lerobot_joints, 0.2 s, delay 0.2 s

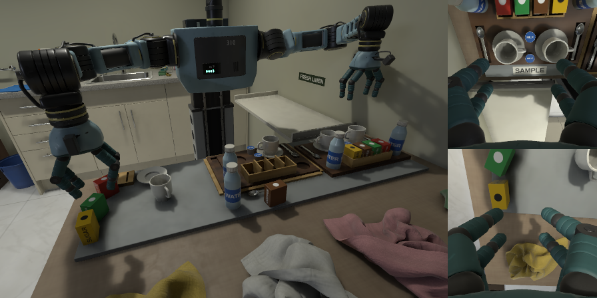R joints 86 59 -82 74 87 -93 -81, 537 -410 158, 0 1 -100, -8 100 1, 44, tips 18 -30 131, 19 30 131, -19 30 131, -19 -30 131. L joints 123 87 -111 114 -84 100 -65, 390 397 223, 0 0 -100, -5 -100 0, 79, tips 19 48 131, 19 -47 132, -19 -48 131, -19 48 131. Torso joints 685. Base. Camera 984 -259 420, -86 25 -45, 30 95 -4
{"right_j1.pos": 85.6, "right_j2.pos": 59.4, "right_j3.pos": -82.3, "right_j4.pos": 73.5, "right_j5.pos": 87.2, "right_j6.pos": -92.9, "right_j7.pos": -80.8, "right_grip.pos": 40, "right_thumb_x.pos": 18.2, "right_thumb_y.pos": -30.2, "right_thumb_z.pos": 131.3, "right_index_x.pos": 18.6, "right_index_y.pos": 30.3, "right_index_z.pos": 131.2, "right_middle_x.pos": -18.6, "right_middle_y.pos": 30.4, "right_middle_z.pos": 131.2, "right_ring_x.pos": -18.6, "right_ring_y.pos": -29.8, "right_ring_z.pos": 130.8, "left_j1.pos": 123.3, "left_j2.pos": 87.4, "left_j3.pos": -111.2, "left_j4.pos": 114.5, "left_j5.pos": -83.9, "left_j6.pos": 100.2, "left_j7.pos": -65.4, "left_grip.pos": 71, "left_thumb_x.pos": 18.6, "left_thumb_y.pos": 48.2, "left_thumb_z.pos": 131.2, "left_index_x.pos": 18.6, "left_index_y.pos": -47.4, "left_index_z.pos": 131.6, "left_middle_x.pos": -18.6, "left_middle_y.pos": -48.1, "left_middle_z.pos": 131.3, "left_ring_x.pos": -18.6, "left_ring_y.pos": 47.7, "left_ring_z.pos": 131.2, "t1.pos": 685.1, "forward.pos": 0.0, "left.pos": 0.0, "turn_left.pos": 0.0}

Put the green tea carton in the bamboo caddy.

{"right_j1.pos": 79.3, "right_j2.pos": 57.6, "right_j3.pos": -82.8, "right_j4.pos": 62.4, "right_j5.pos": 85.6, "right_j6.pos": -85.5, "right_j7.pos": -90.2, "right_grip.pos": 40, "right_thumb_x.pos": 18.2, "right_thumb_y.pos": -30.3, "right_thumb_z.pos": 131.3, "right_index_x.pos": 18.6, "right_index_y.pos": 30.4, "right_index_z.pos": 131.2, "right_middle_x.pos": -18.6, "right_middle_y.pos": 30.5, "right_middle_z.pos": 131.2, "right_ring_x.pos": -18.6, "right_ring_y.pos": -29.9, "right_ring_z.pos": 131.2, "left_j1.pos": 123.3, "left_j2.pos": 87.4, "left_j3.pos": -111.2, "left_j4.pos": 114.5, "left_j5.pos": -83.9, "left_j6.pos": 100.2, "left_j7.pos": -65.4, "left_grip.pos": 71, "left_thumb_x.pos": 18.6, "left_thumb_y.pos": 48.2, "left_thumb_z.pos": 131.8, "left_index_x.pos": 18.6, "left_index_y.pos": -46.9, "left_index_z.pos": 131.4, "left_middle_x.pos": -18.6, "left_middle_y.pos": -48.4, "left_middle_z.pos": 131.3, "left_ring_x.pos": -18.6, "left_ring_y.pos": 48.4, "left_ring_z.pos": 131.2, "t1.pos": 685.1, "forward.pos": 0.0, "left.pos": 0.0, "turn_left.pos": 0.0}
